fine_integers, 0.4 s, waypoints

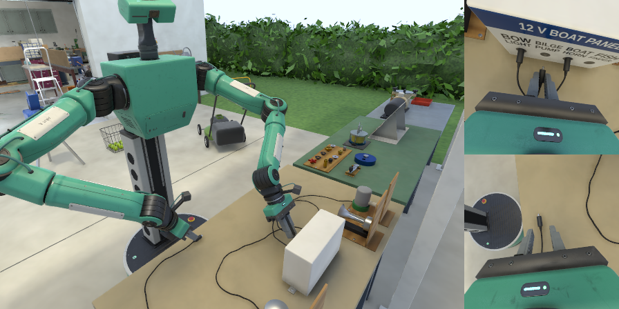R 480 -214 58, 0 56 -83, 100 1 0, 34. L 738 16 54, 54 0 -84, -1 -100 0, 12. Base. Camera 1044 -608 696, -60 66 -45, 75 66 -2
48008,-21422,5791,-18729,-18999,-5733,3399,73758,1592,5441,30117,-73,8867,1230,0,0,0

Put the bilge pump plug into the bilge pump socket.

47996,-21374,5803,-18794,-18996,-5723,3399,74177,1575,5388,30018,-203,8936,0,45,-46,-5
